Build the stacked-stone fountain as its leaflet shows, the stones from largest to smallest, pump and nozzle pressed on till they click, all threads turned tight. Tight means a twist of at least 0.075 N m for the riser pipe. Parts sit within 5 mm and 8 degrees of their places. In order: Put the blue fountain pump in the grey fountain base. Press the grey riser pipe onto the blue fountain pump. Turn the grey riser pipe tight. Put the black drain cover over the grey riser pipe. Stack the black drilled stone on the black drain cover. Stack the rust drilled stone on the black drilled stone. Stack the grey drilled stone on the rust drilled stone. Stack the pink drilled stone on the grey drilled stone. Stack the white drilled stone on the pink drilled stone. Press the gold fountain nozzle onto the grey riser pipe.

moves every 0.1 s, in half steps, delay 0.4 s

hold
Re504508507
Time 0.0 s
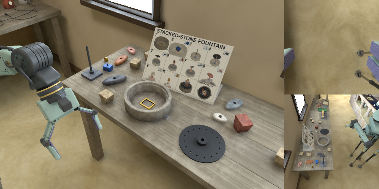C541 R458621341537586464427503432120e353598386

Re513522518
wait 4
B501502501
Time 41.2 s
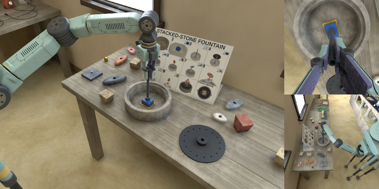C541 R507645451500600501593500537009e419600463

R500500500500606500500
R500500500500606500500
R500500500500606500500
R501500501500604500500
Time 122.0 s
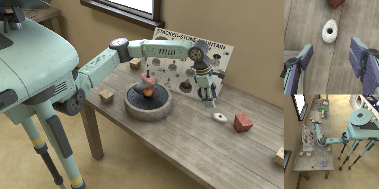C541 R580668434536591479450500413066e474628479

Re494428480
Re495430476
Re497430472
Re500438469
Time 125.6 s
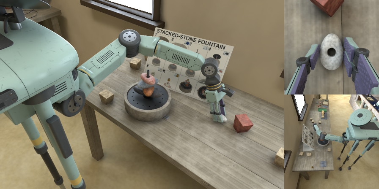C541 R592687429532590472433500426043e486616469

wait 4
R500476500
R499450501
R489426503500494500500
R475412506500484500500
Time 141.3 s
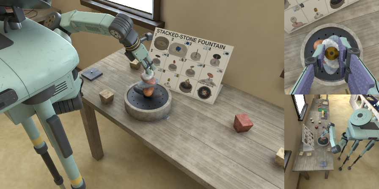C541 R507634451541587527554500416028e408601482

hold
hold
R494490497
R486470492
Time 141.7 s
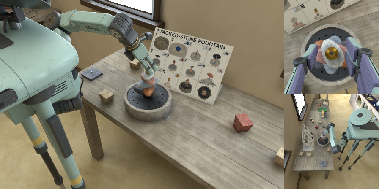C541 R507634451541587527554501416050e408601482

R477446486
R470422479
R464412476
R464410476e497468483
R467422479
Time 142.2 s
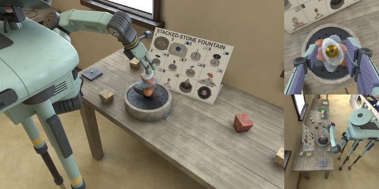C541 R505629450541587527554501416050e406599481

R476440485
R486464492
hold
hold
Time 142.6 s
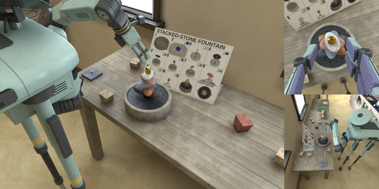C541 R497610445542587527554500416050e405592477

hold
hold
hold
hold
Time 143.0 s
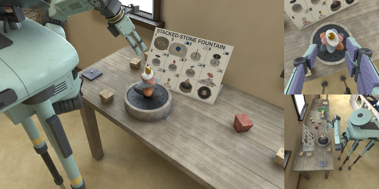C541 R495604443541587527554501416050e405590476

hold
hold
hold
hold
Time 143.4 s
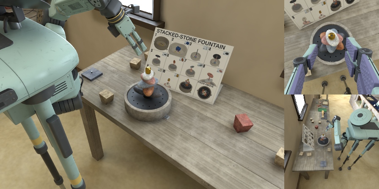C541 R495604443541587527554501416050e405590476

hold
hold
hold
hold
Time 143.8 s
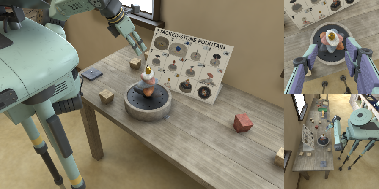C541 R495604443541587527554501416050e405590476

done
